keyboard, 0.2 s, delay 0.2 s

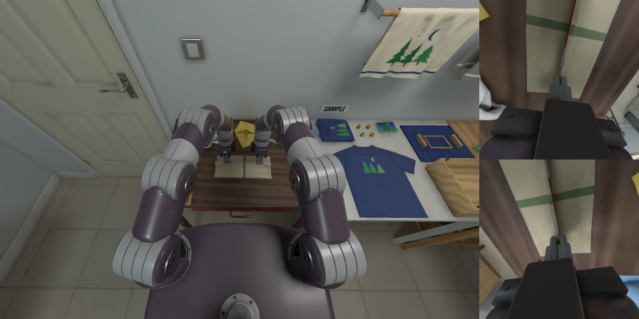R 97 789 493, 0 98 -18, 2 18 98, 6. L -62 789 498, 0 99 -17, -2 -17 -99, 2. Base. Head 0 57. Camera 1618, 0 84 54, 100 0 0

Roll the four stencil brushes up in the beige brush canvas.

R> x2 L> z2
